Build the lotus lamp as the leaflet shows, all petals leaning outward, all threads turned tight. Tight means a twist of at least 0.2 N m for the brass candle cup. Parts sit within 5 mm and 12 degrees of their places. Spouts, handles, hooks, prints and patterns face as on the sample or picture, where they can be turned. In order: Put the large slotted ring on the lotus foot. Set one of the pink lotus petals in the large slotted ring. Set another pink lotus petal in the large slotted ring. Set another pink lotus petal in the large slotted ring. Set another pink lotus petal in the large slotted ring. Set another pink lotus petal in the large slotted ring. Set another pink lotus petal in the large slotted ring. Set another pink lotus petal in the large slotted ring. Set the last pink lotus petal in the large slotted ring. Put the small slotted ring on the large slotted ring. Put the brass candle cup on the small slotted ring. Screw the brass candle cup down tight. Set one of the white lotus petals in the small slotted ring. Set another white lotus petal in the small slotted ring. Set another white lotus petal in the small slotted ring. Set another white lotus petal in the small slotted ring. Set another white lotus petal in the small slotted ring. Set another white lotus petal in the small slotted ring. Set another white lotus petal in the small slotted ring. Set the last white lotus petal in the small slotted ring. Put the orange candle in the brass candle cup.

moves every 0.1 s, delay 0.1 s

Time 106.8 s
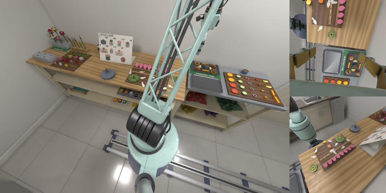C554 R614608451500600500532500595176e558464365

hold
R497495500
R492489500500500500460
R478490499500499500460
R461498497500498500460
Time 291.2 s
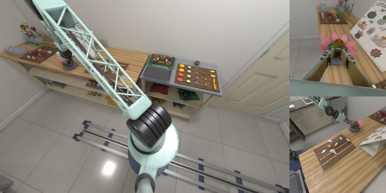C554 R294658489441562552564496577033e404522387

R512484492
R517480489500501500500
R521483491500503500507
R523488495501506501500
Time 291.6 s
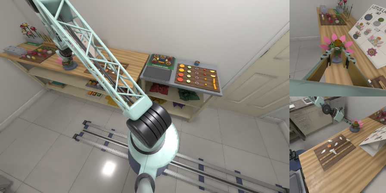C554 R300650485441561553565496576033e408513384

R524496500502509501500
R524501504503512501500
R524504506503515501500
R527508509503518501500
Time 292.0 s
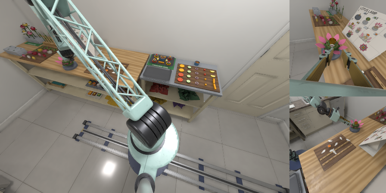C554 R310649486448557564576496565040e408509381

R530510511505520501500
R534514514506523501500
R538518516506527501500
R541520518507530502500
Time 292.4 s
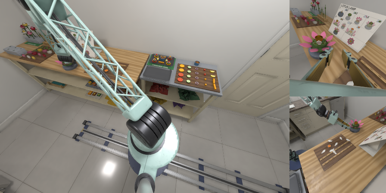C554 R324654491468552579592496539040e402514379

R542524520508532502500
R537528520508530502500
R530531516506524501500
R520529513504516500500
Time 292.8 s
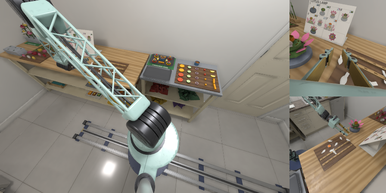C554 R339665499499544590600498502040e393531381

R510523508503509500500
R504517504
R501509501
hold
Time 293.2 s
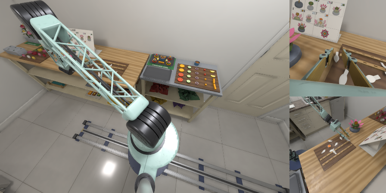C554 R342672501506542590600498494040e389540383

hold
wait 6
R500499500
hold
hold
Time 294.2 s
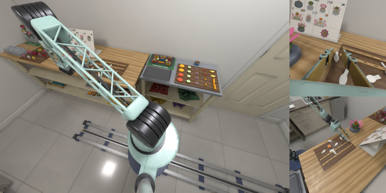C554 R342672501506542591600498494040e389539383

hold
R500505501
R500511502
R500514502
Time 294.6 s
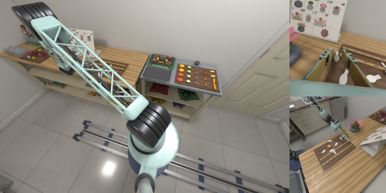C554 R342674502506542590600498494040e389541383

R500513501
R500510501
R500508501
R500504501500500501500
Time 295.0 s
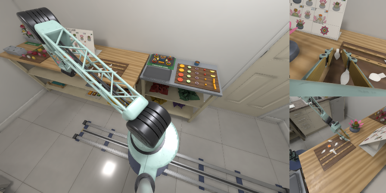C554 R342679502506542591600498494040e388545384

R500502500500500501461
R500501500
hold
hold
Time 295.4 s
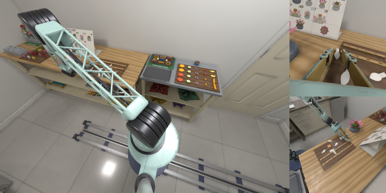C554 R342679502506542591600499494026e388545385

hold
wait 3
R500499500
R500492500
R499483500500501501500
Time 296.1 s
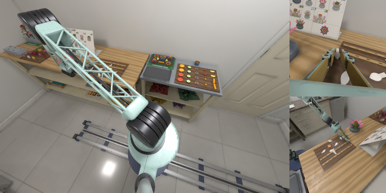C554 R342679502506542591600499494025e388544384

R494470498499504507500
R489462497499509515500
R484460495499517526500
R479463494499523536500
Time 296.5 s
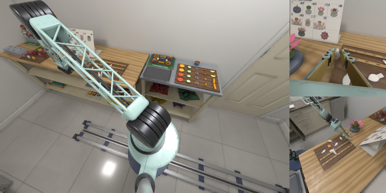C554 R339665502507543590598514485025e389535380

R475468493500526540500
R473471492500526541500
R471475491501525541500
R470476491501524542500
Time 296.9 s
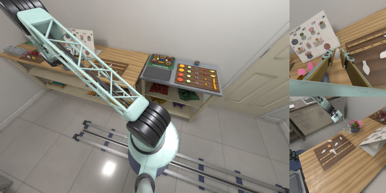C554 R328652498514550586562563453025e387531374

R469479491501524542500
R468482490500524542500
R467485489500524542500
R467487489500524542500
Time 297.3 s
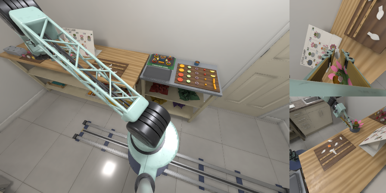C554 R315644494512557581495582443025e385529370

R467490490500524542500
R467493489500524541500
R467496489500523539500
R468499489500521538500
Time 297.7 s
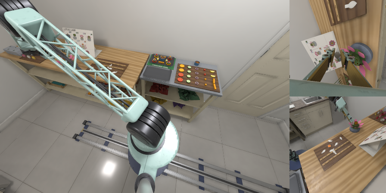C554 R301640490506562578431559458025e383531367

R468503490500520537500
R467508489500520535500
R469516489500517529500
R476524491501511519500
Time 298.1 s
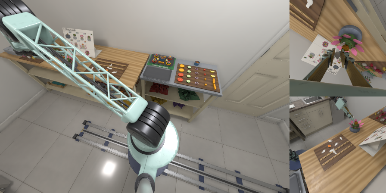C554 R287642485498563577402515485025e378536365

R485526495502505510500
R494523499501501504500
R499514500
R501506500
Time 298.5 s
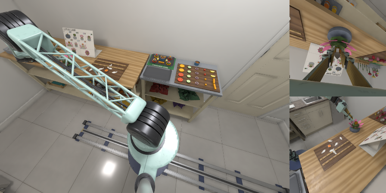C554 R282652483495561579400502493025e375544365

hold
hold
hold
hold
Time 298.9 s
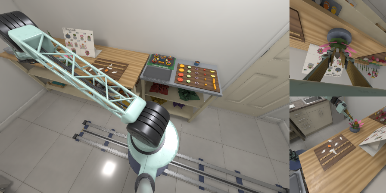C554 R282653483495562578400502492025e375543365

hold
hold
R500501500501500501500
R500502500502500503500
R499504500503500503500
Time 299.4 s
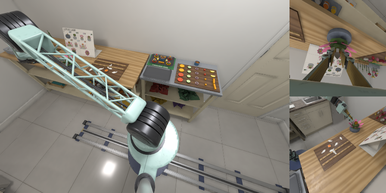C554 R282653483494561579400500492025e375543365

R499504499502500502500
R499506499502500501500
R500505500501500501500
R500505500
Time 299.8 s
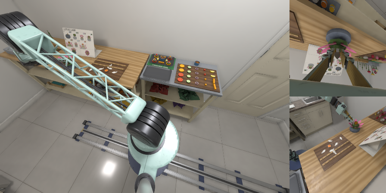C554 R282655483493558581400498493025e375544365

R500505500
R500505500
R500505500
R500503500
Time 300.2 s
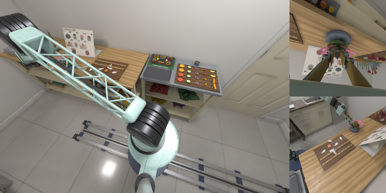C554 R282657483493558581400498493025e374545365

hold
hold
R500501500500500500510
R500501500500500500507
hold
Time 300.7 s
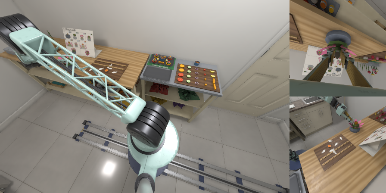C554 R282658483493558581400498492025e374545365

hold
hold
hold
R500499500
R501494495
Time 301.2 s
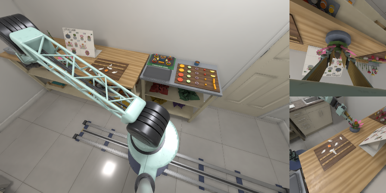C554 R282658483493558581400498493033e374545365

R502488488
R507481480500499498500
R514480476500497495507
R529485476502492484500
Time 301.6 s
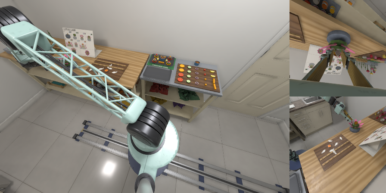C554 R284651476492558581401500490033e376535360

R542493479504487472500
R546501484507482463500
R544504487509479458500
R541506489510479457500
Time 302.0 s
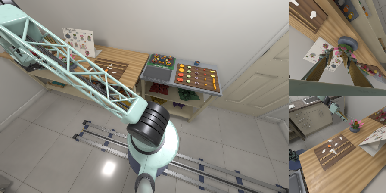C554 R304650467496551586423553465040e380524356

R541506490510479456500
R542506491510478455500
R542506491510478455500
R543507492509479456500
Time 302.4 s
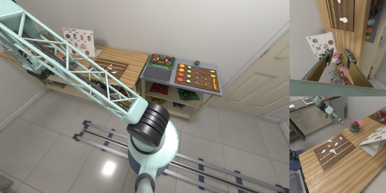C554 R318652463495542591475587458040e382520355

R544508492509479456500
R545508493509479456500
R545509492509478456500
R546509492509478457500
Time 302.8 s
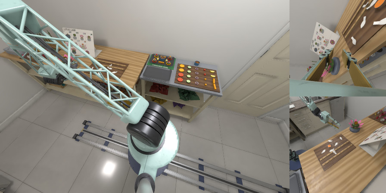C554 R339656459486535593552582477040e386516358

R547508493509477457500
R549509494509477457500
R551511493509476458500
R552513493509476460500
